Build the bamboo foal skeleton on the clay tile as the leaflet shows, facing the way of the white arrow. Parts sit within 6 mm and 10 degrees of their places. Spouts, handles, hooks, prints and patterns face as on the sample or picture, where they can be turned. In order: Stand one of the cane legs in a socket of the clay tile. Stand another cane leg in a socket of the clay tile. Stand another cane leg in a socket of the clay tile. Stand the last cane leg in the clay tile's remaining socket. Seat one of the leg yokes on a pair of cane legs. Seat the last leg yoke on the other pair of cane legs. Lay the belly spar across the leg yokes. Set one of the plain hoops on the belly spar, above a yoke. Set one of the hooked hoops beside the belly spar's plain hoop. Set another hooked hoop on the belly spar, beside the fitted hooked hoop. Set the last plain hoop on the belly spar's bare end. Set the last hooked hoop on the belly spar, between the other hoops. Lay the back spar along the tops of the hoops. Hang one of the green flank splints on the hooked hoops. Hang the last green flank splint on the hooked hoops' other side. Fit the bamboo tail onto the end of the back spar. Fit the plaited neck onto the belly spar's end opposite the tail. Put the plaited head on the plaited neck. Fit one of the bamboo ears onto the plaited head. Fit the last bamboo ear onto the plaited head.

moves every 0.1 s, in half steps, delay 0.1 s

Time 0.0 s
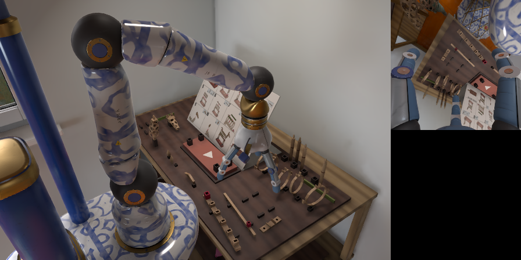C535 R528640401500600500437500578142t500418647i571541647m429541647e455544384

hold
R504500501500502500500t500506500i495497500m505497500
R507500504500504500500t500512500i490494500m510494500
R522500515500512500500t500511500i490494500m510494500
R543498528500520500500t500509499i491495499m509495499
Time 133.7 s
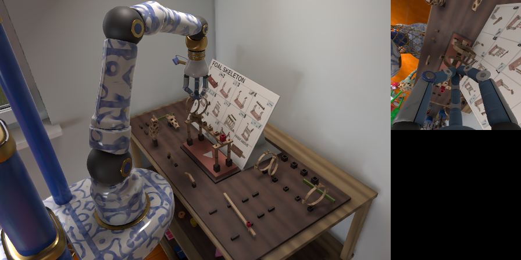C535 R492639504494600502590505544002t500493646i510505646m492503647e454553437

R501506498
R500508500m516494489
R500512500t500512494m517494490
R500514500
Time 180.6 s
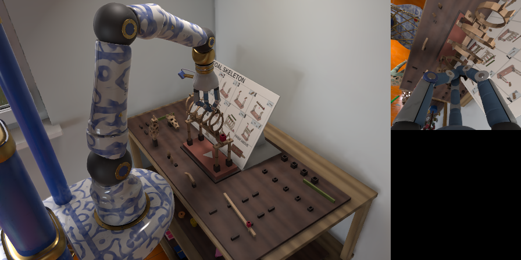C535 R502642487502600508584494553000t500499642i509503647m490504647e453548423

R494504498m509497496
R496506499
R498508499
R500510500t500496504i498501500m501501500
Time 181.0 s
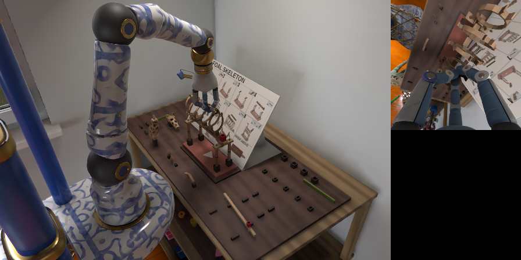C535 R501642487502600508584494553000t500498642i510503647m490504647e453548422

R499512502t500497504
R501514503t500497504
R501516503t500498501i488495494m511495495
R504518501t500503497i480489487m519490488
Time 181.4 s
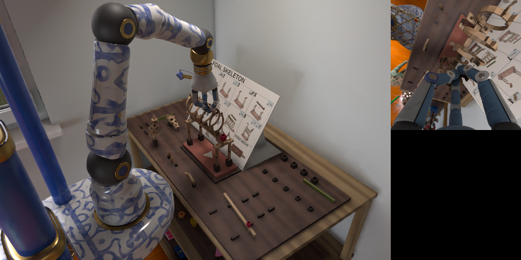C535 R501643486502600508584494553001t500501643i511505648m489506648e453548422

R503520503t500508494i474485481m526486482
R503522503
R501500503i475487482m524488483
Rt500505498i479489486m520490487
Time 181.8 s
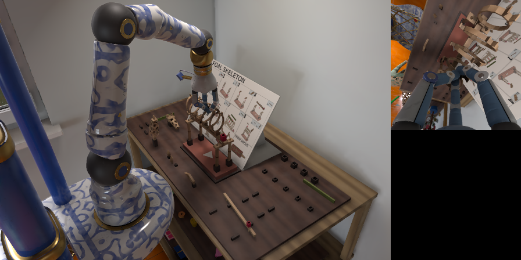C535 R501643486502600508584493553000t500501641i509504647m491504647e453548422

Rt500502499i484493490m515494491
Rt500498502i490496495m509497495
Rt500497502i491497495m508498496
hold
hold
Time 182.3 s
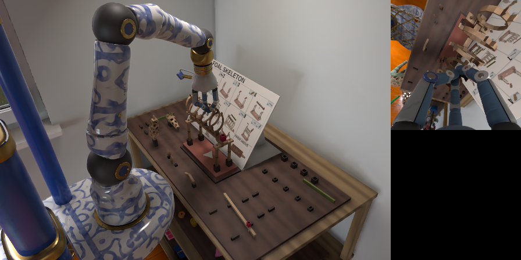C535 R501643487502600508584494553000t500499642i510503647m490503647e453548422

R502502501
R502500501t500497502i491497495
R502498501t500493503i495500497m505500497
R500494500t500488504i501503499m499503499
R500492500t500486504i504505499m496505500
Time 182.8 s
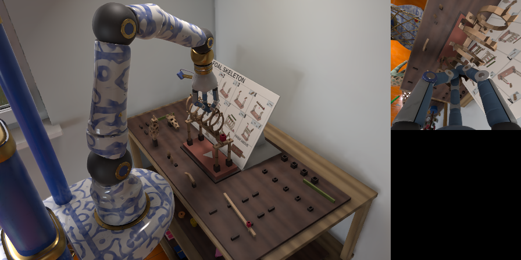C535 R501642487502600508584494553000t500497643i510503647m490503647e453548422

R500494500t500489503
hold
R500498500
hold
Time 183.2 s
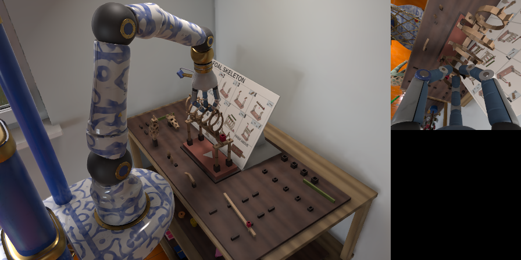C535 R501641487502600508584494553016t500484647i514508646m486508647e452547422

hold
R501500498
R501494496500502500500
R502474488499508502500
R505454477499516502500
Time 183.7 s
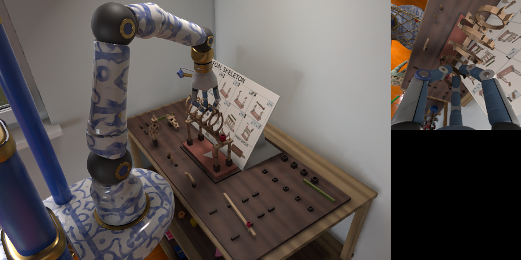C535 R501641486502600508585494553016t500484647i514508646m486508647e452547422

R515448452499526504500
R524460432497534503500t500497500i503501501m498501500
R530488413497538503500t500496500i503502500m497502500
R532518405497536503500t500497500
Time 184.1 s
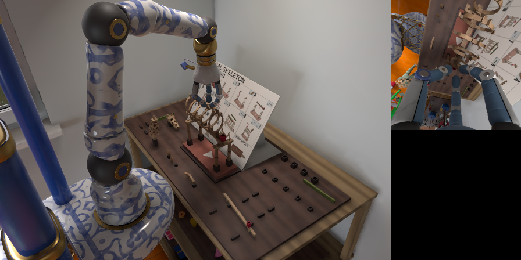C535 R504632477501600507593496537017t500483647i514508646m486508647e449545415

R534544406497534503500
R532560412497532503500
R528568417497532501500
R528570417497530501500
